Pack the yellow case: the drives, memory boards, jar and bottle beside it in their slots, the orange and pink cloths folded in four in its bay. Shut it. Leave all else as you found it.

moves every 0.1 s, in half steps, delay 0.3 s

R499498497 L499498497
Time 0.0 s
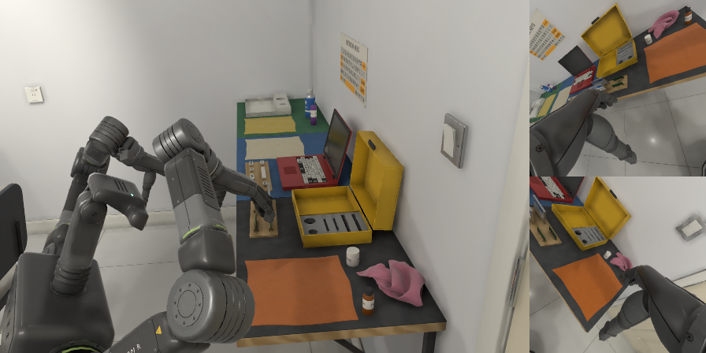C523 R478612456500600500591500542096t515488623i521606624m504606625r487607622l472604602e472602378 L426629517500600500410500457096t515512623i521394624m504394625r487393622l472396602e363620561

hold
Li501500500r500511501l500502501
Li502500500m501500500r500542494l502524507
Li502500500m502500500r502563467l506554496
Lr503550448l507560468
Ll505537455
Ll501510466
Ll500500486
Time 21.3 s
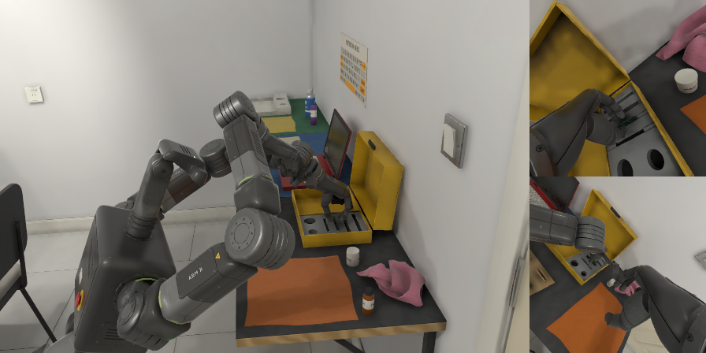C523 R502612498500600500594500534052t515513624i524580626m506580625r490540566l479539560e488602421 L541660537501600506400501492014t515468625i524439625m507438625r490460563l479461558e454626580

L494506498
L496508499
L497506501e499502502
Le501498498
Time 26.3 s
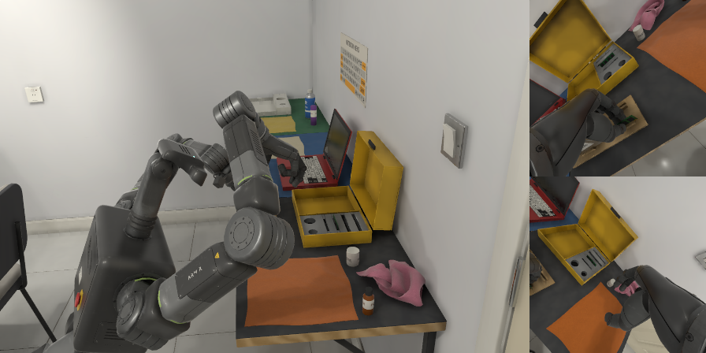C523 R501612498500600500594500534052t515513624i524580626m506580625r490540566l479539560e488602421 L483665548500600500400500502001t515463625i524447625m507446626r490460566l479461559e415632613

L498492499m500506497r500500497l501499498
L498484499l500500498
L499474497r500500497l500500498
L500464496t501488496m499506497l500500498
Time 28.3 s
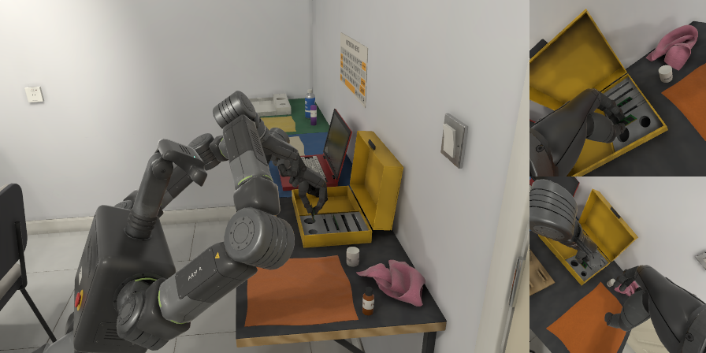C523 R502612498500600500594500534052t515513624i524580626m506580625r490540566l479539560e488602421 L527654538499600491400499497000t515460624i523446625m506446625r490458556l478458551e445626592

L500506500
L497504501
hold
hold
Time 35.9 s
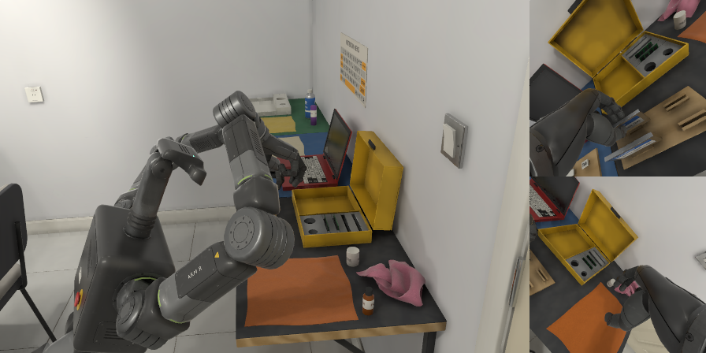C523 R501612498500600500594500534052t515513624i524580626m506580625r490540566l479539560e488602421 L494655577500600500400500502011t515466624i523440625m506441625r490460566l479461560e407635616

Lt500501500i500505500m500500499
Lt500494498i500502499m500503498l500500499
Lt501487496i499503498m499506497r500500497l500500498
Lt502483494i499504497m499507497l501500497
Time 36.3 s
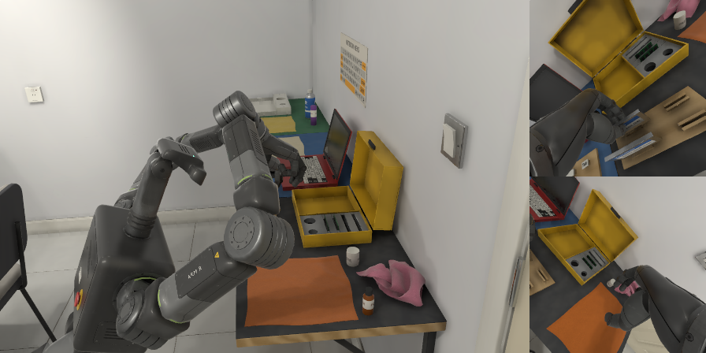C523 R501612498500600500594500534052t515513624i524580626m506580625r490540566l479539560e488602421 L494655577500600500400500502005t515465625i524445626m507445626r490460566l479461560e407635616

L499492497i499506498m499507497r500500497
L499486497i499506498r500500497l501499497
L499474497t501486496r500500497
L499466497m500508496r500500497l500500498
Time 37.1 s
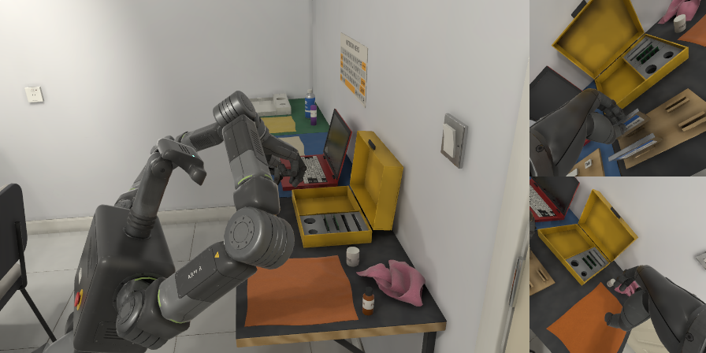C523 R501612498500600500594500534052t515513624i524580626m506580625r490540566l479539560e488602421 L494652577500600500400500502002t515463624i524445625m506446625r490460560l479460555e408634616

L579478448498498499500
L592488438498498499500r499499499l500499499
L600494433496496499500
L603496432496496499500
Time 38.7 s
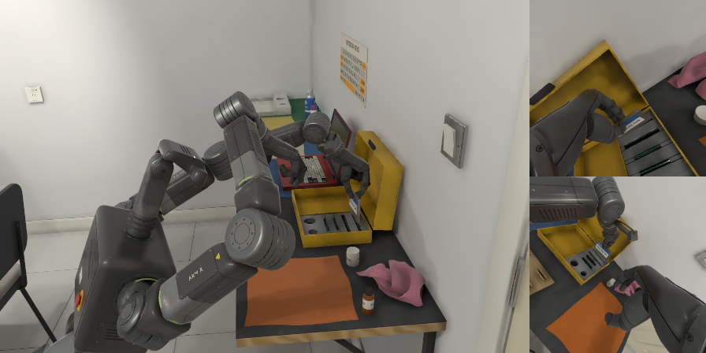C523 R502612498500600500594500534052t515513624i524580626m506580625r490540566l479539560e488602421 L556643539500600493400500496002t515463624i523445625m507446625r490457556l478459551e461623564

hold
L496498499
hold
hold
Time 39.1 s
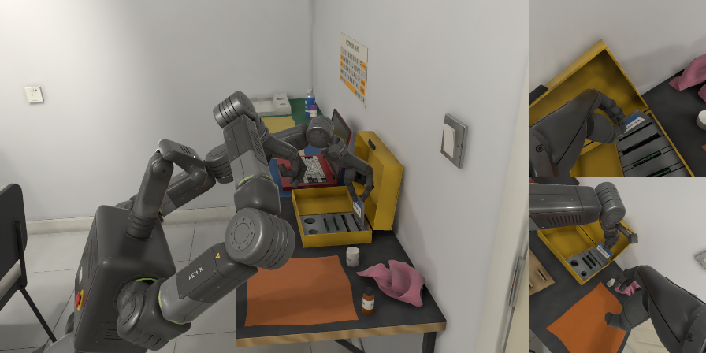C523 R502612498500600500594500534052t515513624i524580626m506580625r490540566l479539560e488602421 L557646538501600492400500495002t515463624i523445625m507446625r490457556l478459551e461624563

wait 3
L493498501
L492498503
hold
hold
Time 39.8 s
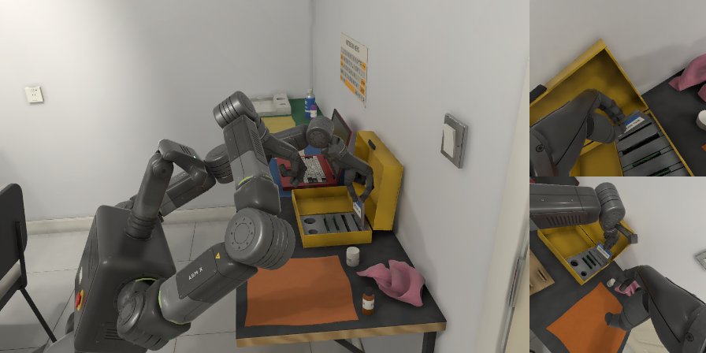C523 R502612498500600500594500534052t515513624i524580626m506580625r490540566l479539560e488602421 L557646538501600492400500495002t515463624i523445625m507446625r490457556l478459551e461624563

hold
hold
L497502501502504501500
L497506503504506500500
L497510503504506500500
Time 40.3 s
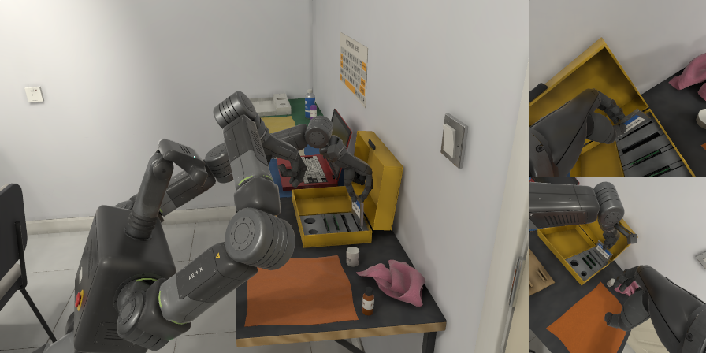C523 R502612498500600500594500534052t515513624i524580626m506580625r490540566l479539560e488602421 L557646538501600492400500495002t515463624i523445625m507446625r490457556l478459551e461624564

L497508503503504499500
L497508503
L497508503
L498508506
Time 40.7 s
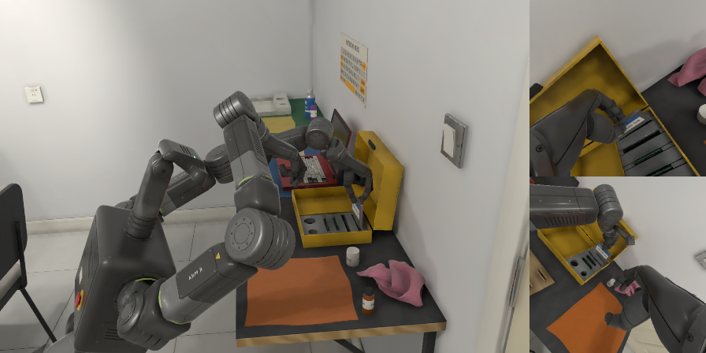C523 R502612498500600500594500534052t515513624i524580626m506580625r490540566l479539560e488602421 L557648539500600495400500499002t515463624i523445625m507446625r490457556l478459551e461625564

L497508503503500499500
L496508499507500499500
L497508492509500499500
L497508490511500500500
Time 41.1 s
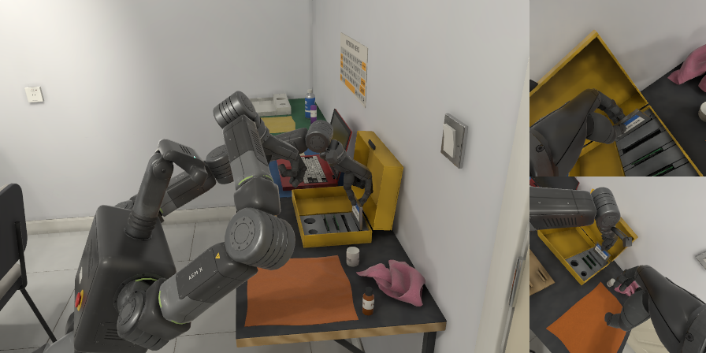C523 R502612498500600500594500534052t515513624i524580626m506580625r490540566l479539560e488602421 L557649540501600495400501499002t515463624i523445625m507446625r490457556l478459551e461626566

L497504492508500501500t501491497i499504498m499506497
L496498494506500500500t500498500i500501500m500501500
L496494499t500501500i500499500m500499500
Lt500501500i500499500m500498500
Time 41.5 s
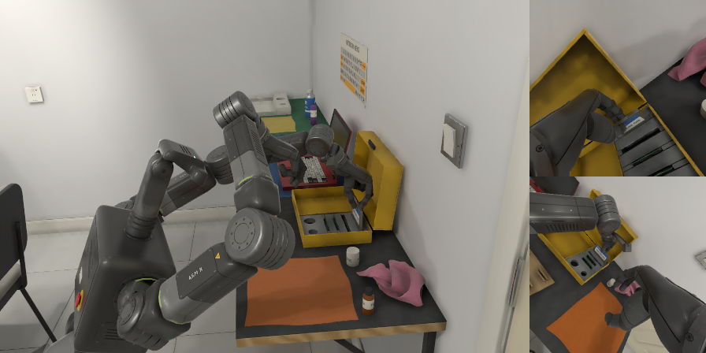C523 R502612498500600500594500534052t515513624i524580626m506580625r490540566l479539560e488602421 L557652539501600501400501499002t515463624i523445625m507446625r490457556l478459551e461626566

L497496501t500501500i500498500m500498500
Lt500502500i500497500m500498500
Lt500504500i500496500m500496500
Lt500502500m500495500r500501502l500501502
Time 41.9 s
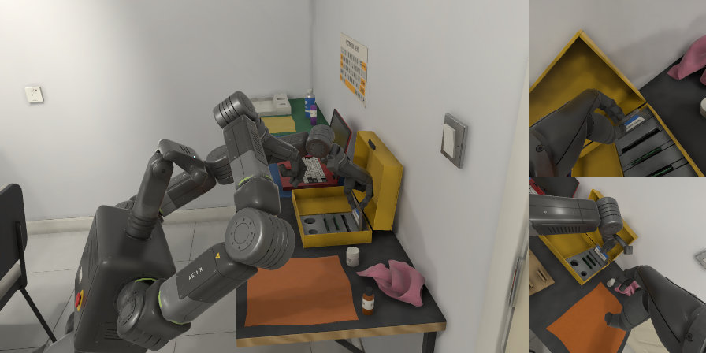C523 R502612498500600500594500534052t515513624i524580626m506580625r490540566l479539560e488602421 L557651538501600503400501499006t515465625i524444625m507444626r490457556l478459551e462626564

Lr500502506l500501503
Li500499500r500501504l501503504
R504506500 L497494501r500503504l501501505
R515516500 L497488501r500502504
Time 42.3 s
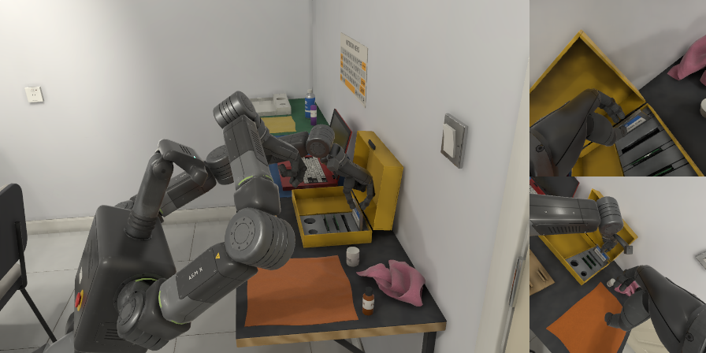C523 R502612498500600500594500534052t515513624i524580626m506580625r490540566l479539560e488602421 L557651538501600503400501499013t515468625i524440625m507439626r490457557l478459552e462626564

R536534502 L496478500l500500503
R556552501500502500500 L493470501t500501500i500499500m500499500r500500502
R568566502 L479470509t500505500i500495500m500495500r500500502l500500502
R573572501 L462474519
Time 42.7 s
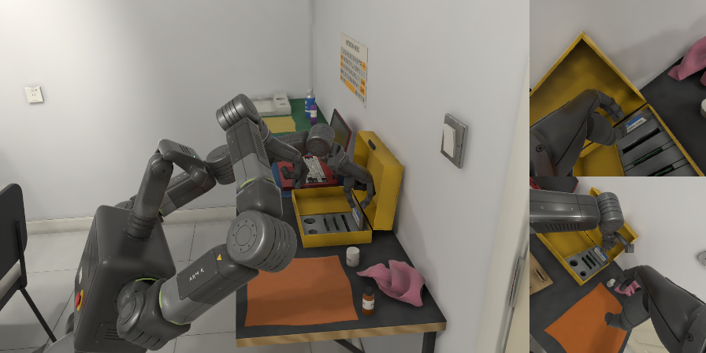C523 R504615498500600500594500534052t515513624i524580626m506580625r490540566l479539560e489603421 L557650538501600503400501499014t515468625i524439625m507438626r490460563l479461558e462625564

R576576503501502498500 L436482537r500499501
R581578502 L413488549498500499500e443492604
R581578502 L400494555497502501500e431492608
R579576502500502500500 L396496555e430502599
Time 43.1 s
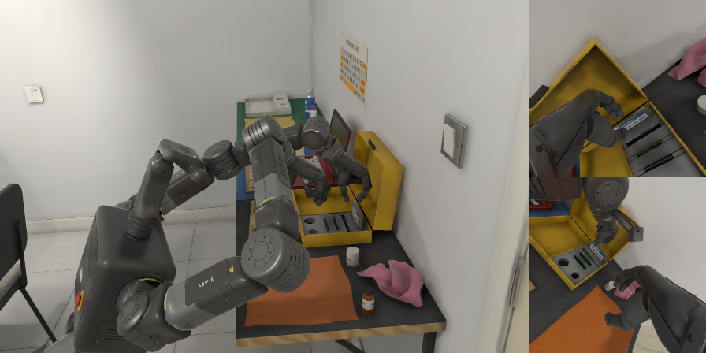C523 R518628498499600500594501533052t515513624i524580626m506580625r490540566l479539560e495611419 L552645540501600503400501499023t515472625i524435625m507434626r490460566l479461560e460623566

R577574501 L394498554e424508592
R577576501500504500500 L393500558e422516587
R562562501 L394498559497500501500e419514577
R543546500 L396498555e419514567
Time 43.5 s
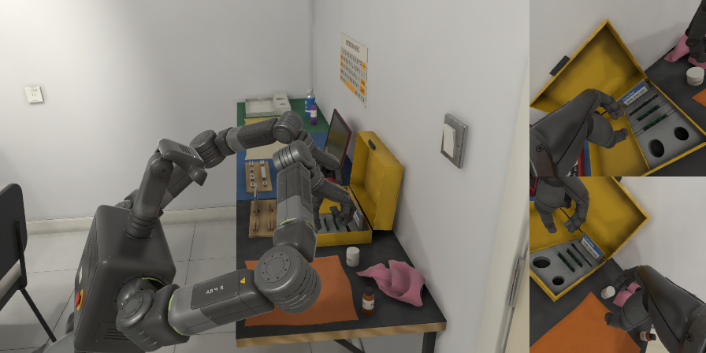C523 R534644499499600500595501532052t515513624i524580626m506580625r490540566l479539560e500621417 L534644551501600502400501500024t515472625i524434625m507433626r490460566l479461560e447621587

R524524499 L394496554497502501500
R511512500 L391498557499502504500
R502500501501500498500 L395498557
L400500555
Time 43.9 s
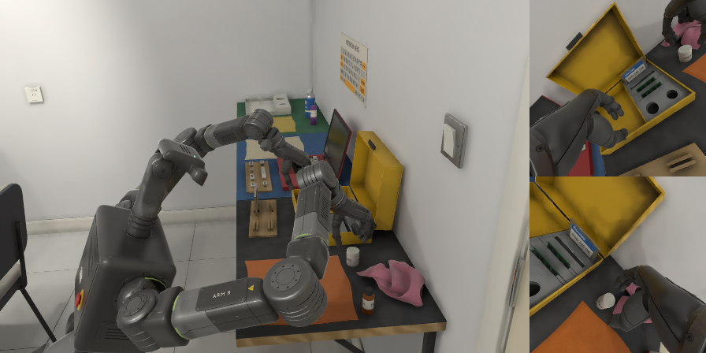C523 R546656499499600500595501531052t515513624i524580626m506580625r490540566l479539560e503628417 L513644562502600501400502500024t515472625i524434625m507433626r490460566l479461560e430624603

L410504548499502502500
L421510541
L446512528
L468512515
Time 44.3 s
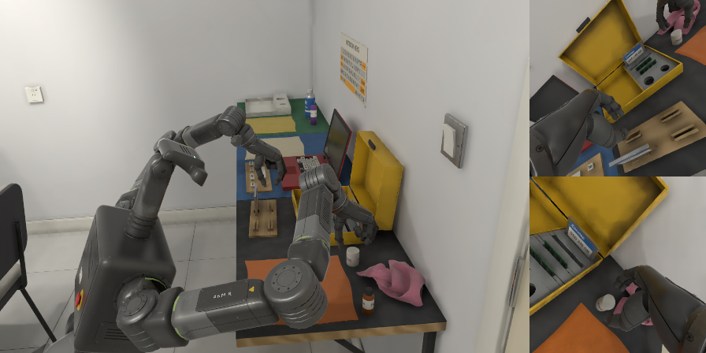C523 R547657499500600500595500531052t515513624i524580626m506580625r490540566l479539560e503630417 L493645572501600500400501501024t515472625i524434625m507433626r490460566l479461560e412629613

L487508506
hold
hold
hold
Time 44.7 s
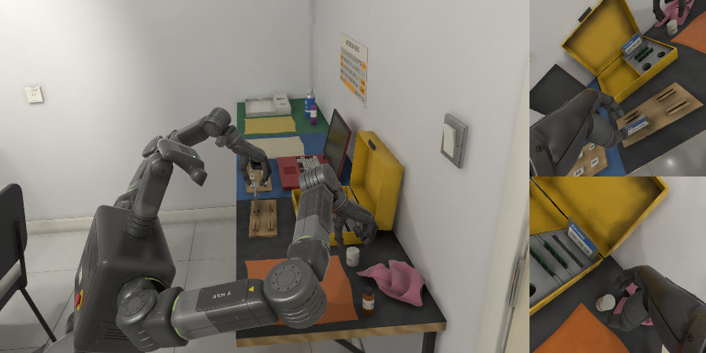C523 R547657499500600500595500531052t515513624i524580626m506580625r490540566l479539560e504630417 L483648578500600500400500501024t515472625i524434625m507433626r490460566l479461560e401634617

hold
L499496497
L501496496
Le503496499
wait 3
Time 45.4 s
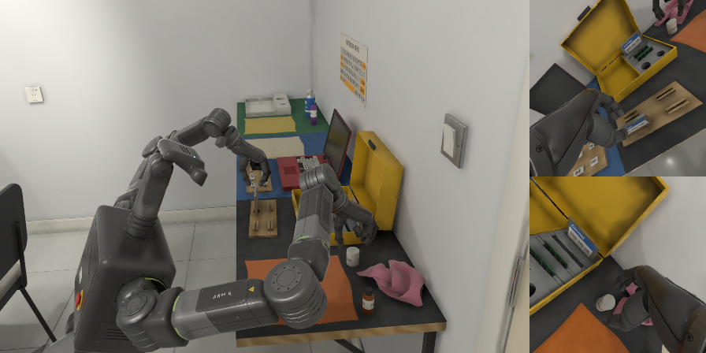C523 R547657499500600500595500531052t515513624i524580626m506580625r490540566l479539560e504630417 L483648578500600500400500501024t515472625i524434625m507433626r490460566l479461560e401635618

hold
R498506499 L499506497
R498514499 L496514499
R498526499 L496526499
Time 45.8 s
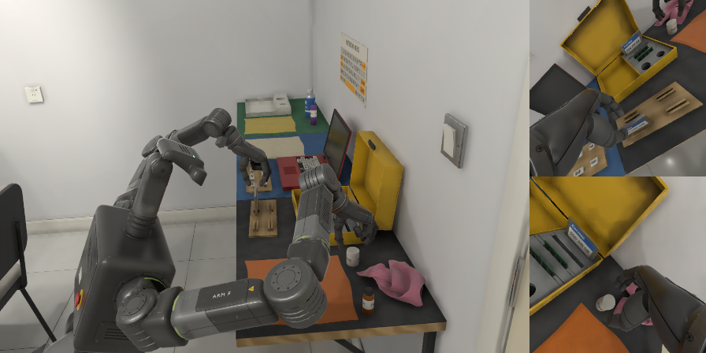C523 R547657499500600500595500531052t515513624i524580626m506580625r490540566l479539560e503629417 L483648578500600500400500501024t515472625i524434625m507433626r490460566l479461560e400634617

R498532499 L496530499
R498530499 L498528499
R498522499t500503500i500497500m500497500 L498518499t500495500i500503500m499504500
R499510497t500505500i500495500m500495500 L498508499t500493500i500505500m499506500
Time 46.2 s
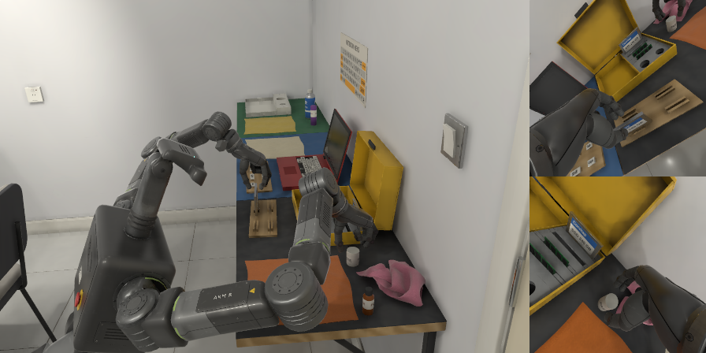C523 R546660499500600500595500531052t515513624i524580626m506580625r490540566l479539560e504631417 L483652578500600500400500501024t515472625i524434625m507433626r490460566l479461560e399635618

Rt500505500i500495500m500495500 Lt500493500i500505500m500506500
R499498497t500504500i500494500m500495500 Lt500494500i500505500m500506500
Rt500504500i500494500m500495500 Lt500494500i500505500m500506500
Rt500504500i500494500m500495500 Lt500494500i500505500m500506500
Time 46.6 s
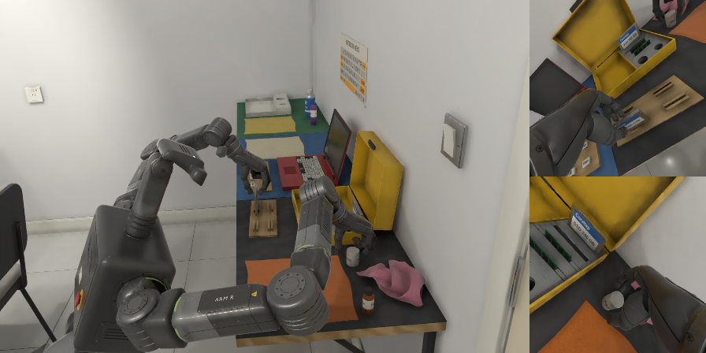C523 R547665499500600500595500531045t515516624i524577626m506577625r490540566l479539560e504633416 L483655578500600500400500501015t515467625i524438625m506438626r490460566l479461560e398638619

Rt500504500i500494500m500495500 Lt500494499i500506500m500506499
Rt500504500i500494500m500495500 Lt500497499i500503500m500502499
Rt500504500i500494500m500495500 Lt500491497i499503499m500504498l500500499
Rt500505500i500498500m500495500 Lt501485495i499504498m499506497r500500497l500500497
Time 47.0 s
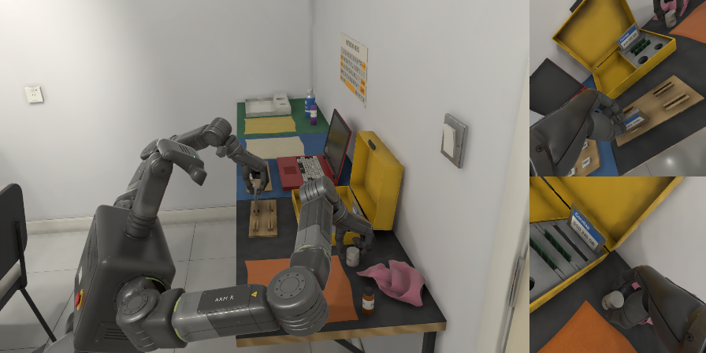C523 R547665499500600500595500531034t515521624i524569626m506570625r490540566l479539560e504633416 L483655578500600500400500501004t515462626i524443626m506443627r490460566l479461560e398638619

Rt500503499i499497499m500499499 Lt501481493i498506497m499508496l501500497
Rt500509498i499495498m500497498r500501498l500500498 Li498507497r500500497
Rt501514496i499493497m500495497r500500497l500500497 Lt502483494r500500497l501499498
Rt501515496i499493498m500494498r500500497 Lt502484494l501500498
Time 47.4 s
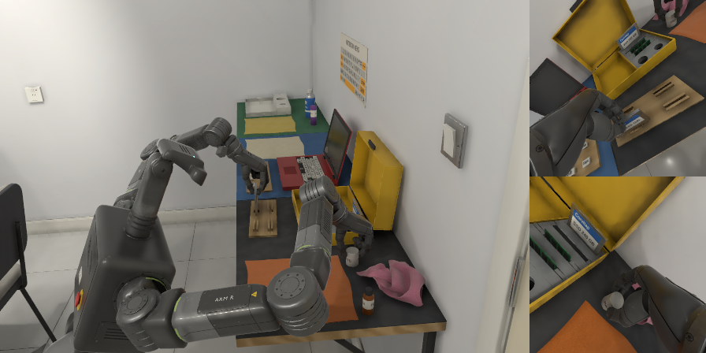C523 R547665499500600500595500531028t515523625i524566626m506566626r490540566l479539560e504633416 L483655578500600500400500501003t515461625i524444626m506444626r490460564l478461558e398638619

Rt501515496i499492498m500494498r500500497l501500497 Lr500500497l500500498
R498492499t501514497r500500497 L499492497r500500497l500500498
R499486497r500500497l501501498 L499486497
R499474497r500500497l500500498 L499474497r500499498l500499498
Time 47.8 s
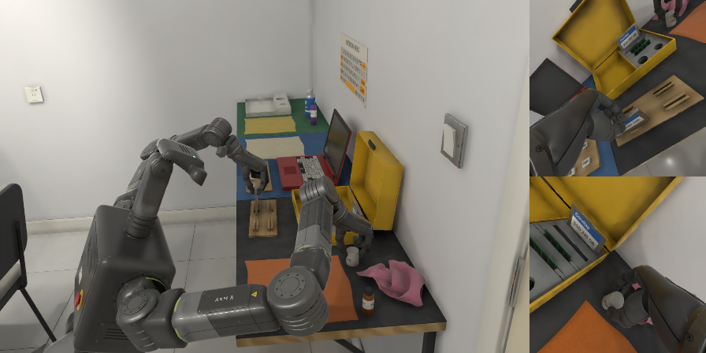C523 R547665499500600500595500531026t515525624i524565625m506566625r490540563l479539557e504633416 L483655578500600500400500501002t515461625i523443626m506444626r490460561l479460555e398638619

R497466497 L499464497
R491454496501496498500r500500497l500500498 L505454493e516476492
R482448491501494498500e491476496 L516452487498500499500r499499499l500499498e525466486
R465446479500486500500 L539454473498498499500e547462480
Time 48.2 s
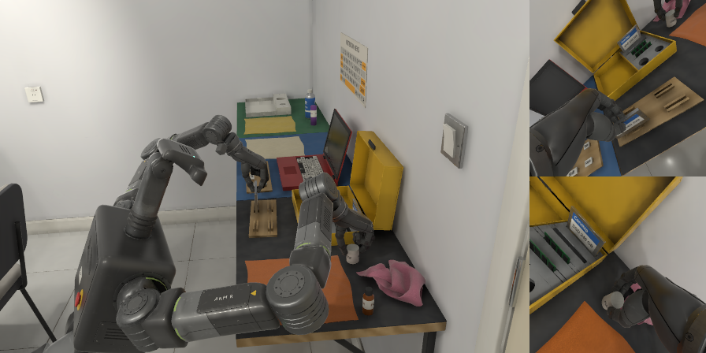C523 R547662499500600500595500531026t515524624i524565625m506566625r491540560l479539554e504632416 L483652578500600500400500501002t515461625i523443626m506444626r491459558l479460553e399637618

R445450469500480500500r499501499l500501499 L562464458498498499500
R430464461500476500500 L584480446498498499500i499508497r500499499
R421472455500474500500 L598492438497498501500
R417480454499474502500r500502499l500501499 L602496435496496499500
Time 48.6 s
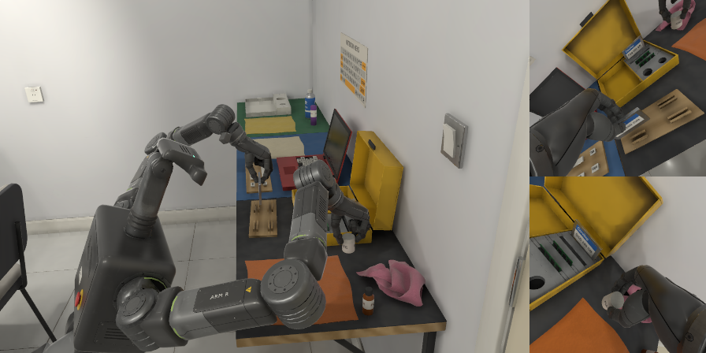C523 R542652497500600500593500537026t515524624i524565625m506566625r491540558l479540552e502628415 L488644575500600499400500501002t515461625i523443626m506444626r490458557l478458551e404631616

R420486457499476502500 L602498433496496499500
R437492468500482500500 L606496435496496499500e593480434
R455498478500488500500 L612498431496498499500e593480423
R477504488 L609496432496498499500
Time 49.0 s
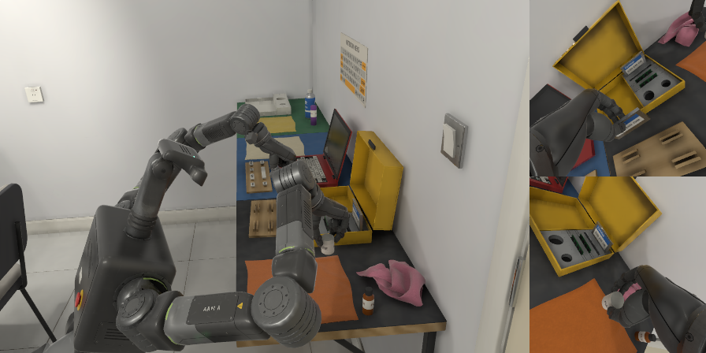C523 R527647489501600500585500552026t515524624i524565625m506566625r490542557l478541551e498628404 L508642563500600497400500499002t515461625i524443626m506444626r490458556l478458551e422625608

R489508496499498502500 L606498435496496499500
R497506501 L600498439
L592502444497498497500
R497498501 L572504456497498497500
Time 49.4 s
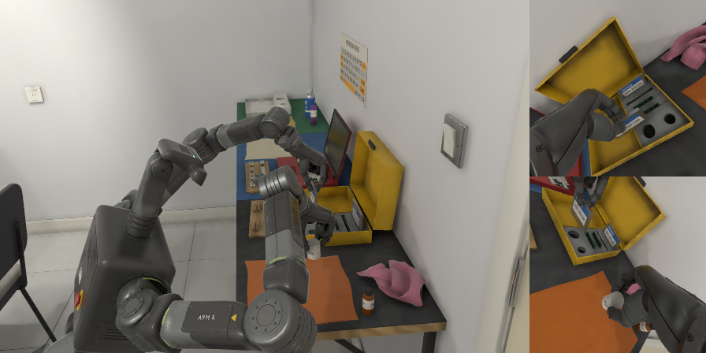C523 R519648485501600500581499558026t515524624i524565625m506566625r490542556l478541551e496629397 L529642550499600494400499497002t515461625i524443626m506444626r490458556l478458551e440621594

L549508468
L523508486
L508508497
L499506504
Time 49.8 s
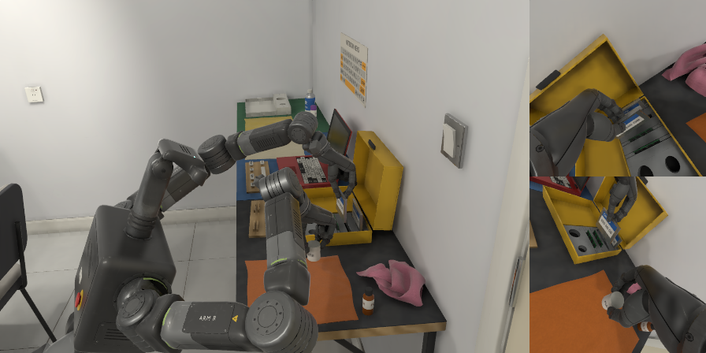C523 R519649485500600500581500558026t515524624i524565625m506566625r490542556l478541551e496630397 L547643539500600492400499496002t515461625i524443626m506444626r490458556l478458551e454622576

Rt502515496r500501499 L497506503
hold
hold
L497496501
